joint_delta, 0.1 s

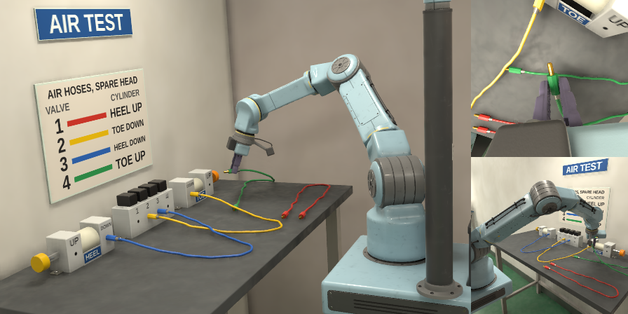R joints 62 54 57 83 -52 59 -58, 622 -270 928, 31 16 -94, 62 -78 7, 13. Torso joints 469. Base. Camera -247 1396 1346, 45 -87 -20, -89 -45 -7

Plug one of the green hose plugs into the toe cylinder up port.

R467492459476498473597487 B500500500
